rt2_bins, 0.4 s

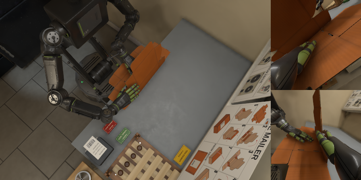R 458 -147 858, -32 45 -84, 32 88 35, 32, tips 55 104 74, 28 149 88, 5 154 102, -17 145 97, -39 121 88. L 374 41 757, 30 -3 -96, -95 7 -30, 31, tips 56 -104 75, 27 -144 96, 4 -155 100, -18 -146 97, -40 -122 86. Base. Camera 716 -391 1982, -18 26 -95, 77 64 3

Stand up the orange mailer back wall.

0 100 156 93 123 148 126 176 129 128 128 127 125 132 128 128 127 128 128 128 128 128 128 128 128 128 128 128 128 213 128 128 128 128 129 129 128 130 129 128 129 129 128 127 127 128 128 128
